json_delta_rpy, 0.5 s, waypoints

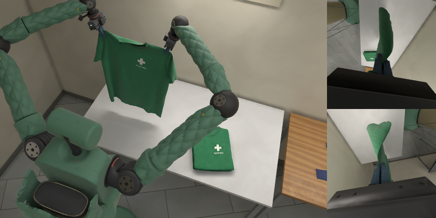R 773 -167 1571, 0 31 -95, -100 0 0, 3. L 772 224 1571, 0 -30 -95, 100 0 0, 3. Base. Camera -357 -524 2609, 57 18 -80, 34 -94 2

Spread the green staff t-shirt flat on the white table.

{"right": {"position": {"x": 2.3, "y": -0.7, "z": -0.8}, "rotation": {"roll": -0.1, "pitch": -0.2, "yaw": 0.0}, "grip": 0.00}, "left": {"position": {"x": 2.5, "y": -0.2, "z": -0.5}, "rotation": {"roll": 0.0, "pitch": -0.2, "yaw": 0.0}, "grip": 0.01}, "base": {"forward": 0.3, "left": 0.0, "turn_left": 0.0}}
